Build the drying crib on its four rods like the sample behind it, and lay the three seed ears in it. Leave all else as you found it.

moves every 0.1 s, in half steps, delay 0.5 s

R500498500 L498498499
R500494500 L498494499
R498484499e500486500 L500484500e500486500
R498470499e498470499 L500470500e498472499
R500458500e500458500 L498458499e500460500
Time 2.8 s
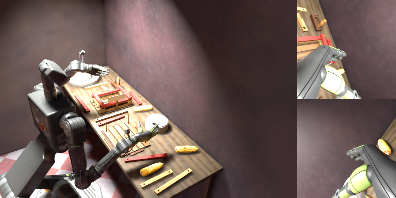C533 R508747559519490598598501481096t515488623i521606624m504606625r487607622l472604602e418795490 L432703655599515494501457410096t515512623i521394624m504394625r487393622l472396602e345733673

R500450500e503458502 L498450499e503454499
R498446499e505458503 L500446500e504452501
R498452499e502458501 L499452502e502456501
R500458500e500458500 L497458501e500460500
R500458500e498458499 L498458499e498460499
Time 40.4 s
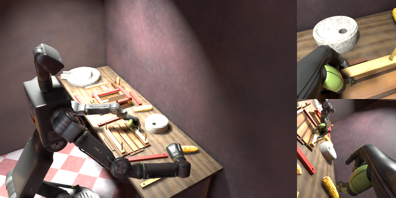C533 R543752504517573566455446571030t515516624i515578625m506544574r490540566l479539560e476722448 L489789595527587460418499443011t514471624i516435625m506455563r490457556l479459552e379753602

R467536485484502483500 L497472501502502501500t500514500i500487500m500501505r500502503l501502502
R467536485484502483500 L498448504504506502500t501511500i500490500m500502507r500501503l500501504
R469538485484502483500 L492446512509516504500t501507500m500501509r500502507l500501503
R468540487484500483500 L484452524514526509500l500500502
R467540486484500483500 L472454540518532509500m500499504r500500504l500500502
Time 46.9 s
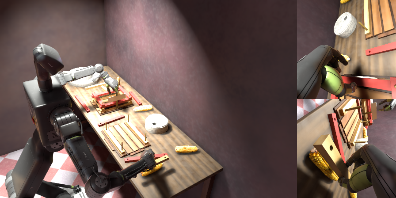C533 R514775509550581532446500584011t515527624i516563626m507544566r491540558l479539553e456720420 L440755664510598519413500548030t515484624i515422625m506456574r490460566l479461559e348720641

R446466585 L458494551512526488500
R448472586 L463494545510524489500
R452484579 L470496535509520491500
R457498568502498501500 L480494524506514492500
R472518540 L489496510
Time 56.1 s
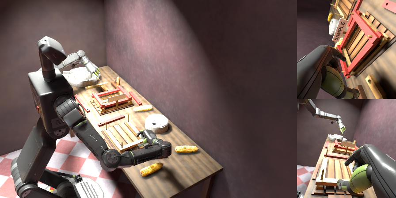C533 R494753532442573537483445582023t515520624i515573626m507543574r490540566l478539560e463726465 L399752723541587528444499583053t515500624i515407625m506456574r490460566l479461559e329711670

hold
hold
hold
hold
hold
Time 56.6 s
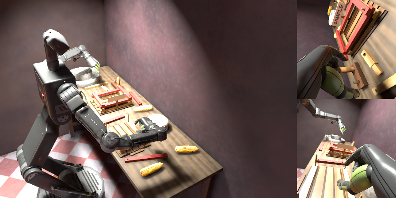C533 R490752560442573536483446582023t515520624i515573626m507543574r490540566l478539560e458726492 L395752751541587528444499583053t515500624i515407625m506456574r490460566l479461559e324711698

hold
hold
hold
hold
L499522497
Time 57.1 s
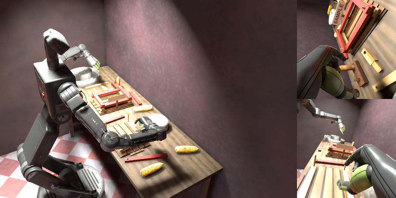C533 R490753561442573537483445582023t515520624i515573626m507543574r490540566l478539560e458726495 L394751752541586529444499583053t515500624i515407625m506456574r490460566l479461559e324711700

L497552501
L496574503
L496582505
L496580505
L496570503
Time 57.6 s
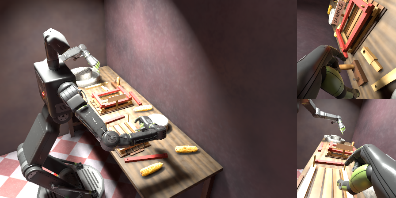C533 R490752562442573537483445582023t515520624i515573626m507543574r490540566l478539560e458726495 L394751753541587528444499583053t515500624i515407625m506456574r490460566l479461559e324711700

L497552501
L498536499
L498516499
L498504499
hold
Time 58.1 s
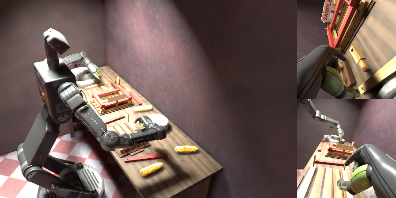C533 R490752562442573537483445582023t515520624i515573626m507543574r490540566l478539560e458726495 L394771754541587528444499583053t515500624i515407625m506456574r490460566l479461559e329718698

hold
hold
hold
L498498499
hold
